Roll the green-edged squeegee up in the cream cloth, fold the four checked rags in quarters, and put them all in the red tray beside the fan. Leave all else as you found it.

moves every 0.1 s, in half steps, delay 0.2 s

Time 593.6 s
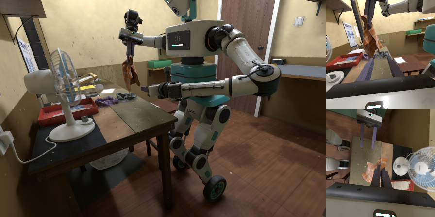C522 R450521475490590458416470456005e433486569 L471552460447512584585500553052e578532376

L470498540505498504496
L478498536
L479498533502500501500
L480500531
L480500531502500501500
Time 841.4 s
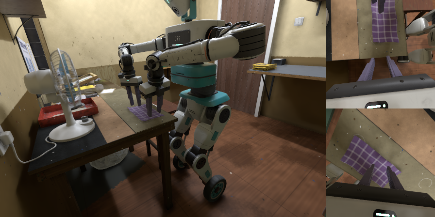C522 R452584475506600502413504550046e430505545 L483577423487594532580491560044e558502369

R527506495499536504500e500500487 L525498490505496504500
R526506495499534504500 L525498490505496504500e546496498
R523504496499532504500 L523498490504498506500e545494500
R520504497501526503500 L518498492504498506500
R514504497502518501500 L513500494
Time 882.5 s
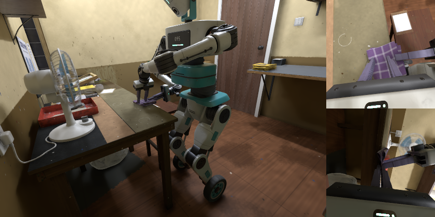C522 R466593521417516447487401492004e473544599 L454591514477590537584500554044e500518421

R500502500 L521460438501494498500
L525462428501494496500e531472430
L526464424502492494500e538474427
R500500500 L530468421502490494500e544478429
L530476420500490494500e546480434
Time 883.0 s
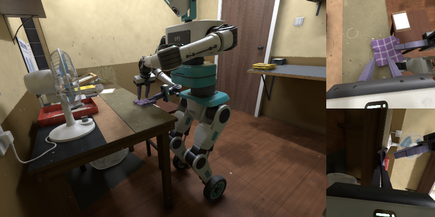C522 R466593521417516447487401492004e473544599 L459581500477590536582498557044e505512407

L532482420501490492500e551484438
L533486418501488492500e557486440
L532486420501488492500
L526488437500492494500
L517492460500494496500
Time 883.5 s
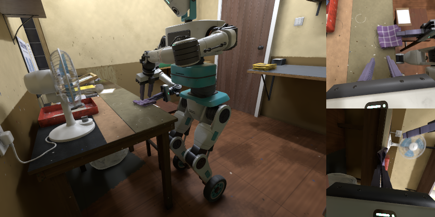C522 R466593521417516447487401492004e473544599 L467574477478591536576493565044e519507388

L508498479
hold
L500500500
hold
R500498500 L500500500500500500540
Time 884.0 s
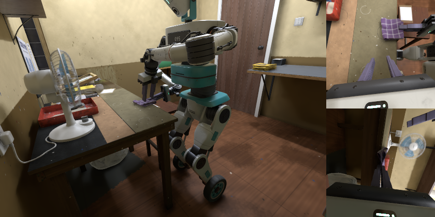C522 R466593521417516447487401492004e473545599 L471572467480591535572490568044e527505382

R502492501 L502500494501500498540
R502484501 L506500489501498498540
R502474501 L509498486500498500540
R500466500500496500500 L511498483500498500540
R496460500500492500500 L512496479501498498540
R487456500499488502500 L514498480499498497540
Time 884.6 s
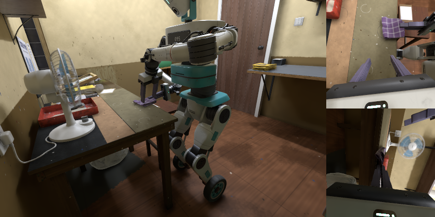C522 R466590521417516447487401491004e473543600 L472572465480592535572489569084e529505380

R473456503497486503500 L513498482499496497520
R460456509497484503500 L512498481
R455454511497482501500 L512496479500498500500
R456454509497482501500 L512498479500498500500
R456458505499484504500 L512498479499498497500
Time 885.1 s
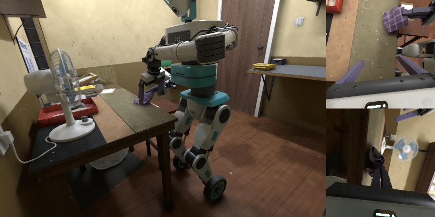C522 R460578522423514438489401491004e467527607 L476571460480592534569488571128e534504377

R451460499499486502500 L513498482499498497500
R448460495500488500500 L513496482501496498500
R449462494500490500500 L512498479e523488490
R447466493500492500500 L512498479501498498500e520490493
R440470494500494500500 L513498482499498497500
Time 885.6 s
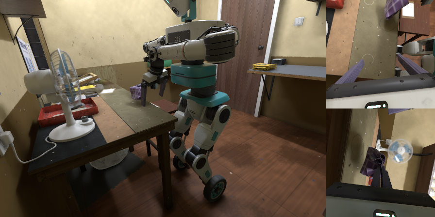C522 R447567523433513427491401490004e467501614 L479570454481592534567488573128e541504374

R433476496503496499500 L513498482
R427482496503500497500 L512498479498498499500
R425486495506502496500 L512498479500496500500
R425486495506504496500 L512498481501496498500
R425486495506504496500 L513498482
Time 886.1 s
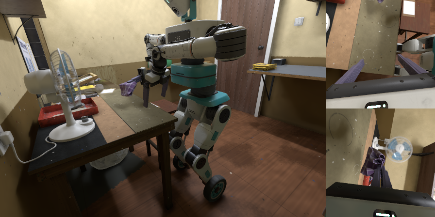C522 R430559521437515424490401489004e471487615 L483570449481593533566487574128e547502372

R423488494506506496500 L512496479499498497500
R424490491506508496500 L512496479
R424494486506510496500 L512498481500498500500
R424494486507512494500 L512498481500496500500
R424494486507512494500 L514498480501496498500
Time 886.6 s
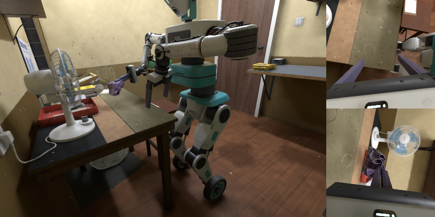C522 R409556519435522427485402484004e472486616 L486569443482593532564486576128e553502370

R424494486507512494500 L514498480499498497500
R424494486505514493500 L512498481499498497500
R425494484505514493500 L512496481
R425496483506512496500 L512498479501498498500
R429500478506508496500 L512498479501496498500
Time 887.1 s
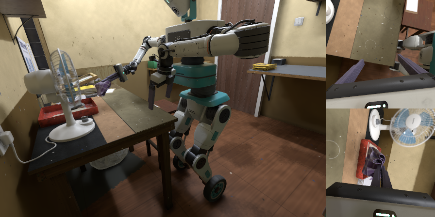C522 R388554515429529436478404481004e466494614 L490568438482593531561486578128e560501369

R431502472504506495500 L513498482
R430500469504506495500 L513498482498498499500
R430502469504508495500 L512498479499498497500
R431504468503508497500e457528454 L512498479501498498500
R431504468503506497500 L512498479501496498500
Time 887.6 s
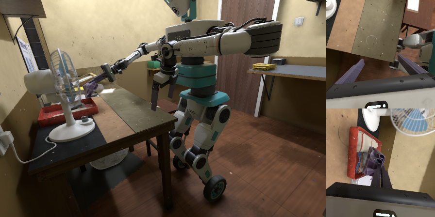C522 R368553508426535443472406479004e457507606 L493568432482593531559485579128e567501368

R431500468504506495500 L513498482
R433502468504506495500 L513496482498498499500
R433502468503506497500 L512496481498498499500
R434504471504506495500 L512498481501498498500
R443510474509506488500 L512498479501496498500
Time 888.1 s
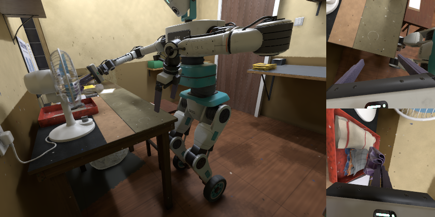C522 R348554499424539448467408478004e445513592 L497567427482594530557485581128e573500368

R457516477514504480500 L514498480
R467518481516502476500 L514498480499498497500
R468518482516500474500 L512498481
R468518482516500474500 L510496480500498500500
R471516481516500474500 L512498481500496500500
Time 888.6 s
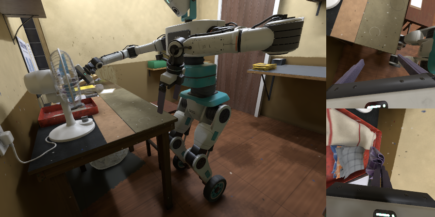C522 R334557492428554455455416472004e435508574 L500566421483594530555484582128e579499368

R478514485514500480500 L512498485
R486510491509500486500 L508500490
R493506497 L504500495501500498500
L501500498
hold
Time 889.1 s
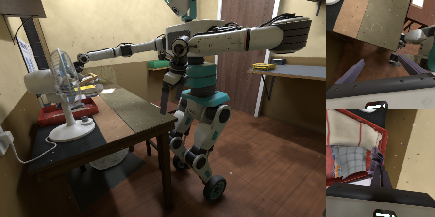C522 R327561488442572463439431461004e430505552 L503566417483594529553484583128e584499369

R500500500
R500500500501500498500
hold
hold
hold
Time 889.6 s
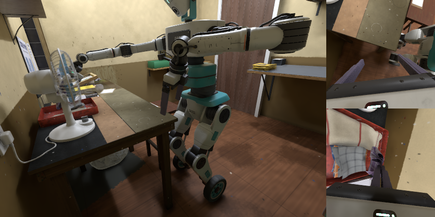C522 R327561487442573464438432461004e430505551 L503566417483594530553483583128e584499369

hold
hold
hold
hold
hold
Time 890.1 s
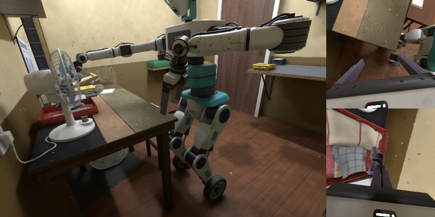C522 R327561487442573464438432461004e430505551 L503566417483594530553483583128e584499369

hold
hold
hold
R507510505
R512520507
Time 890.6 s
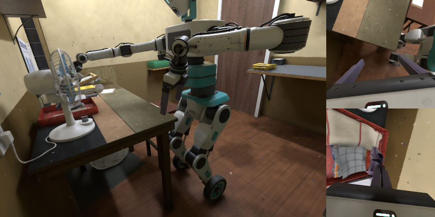C522 R327561487442573464438432461004e430505551 L503566417483594530553483583128e584499369

R512524507
R509520505
R509516505
R514512509e502498522
R541514528e509492566
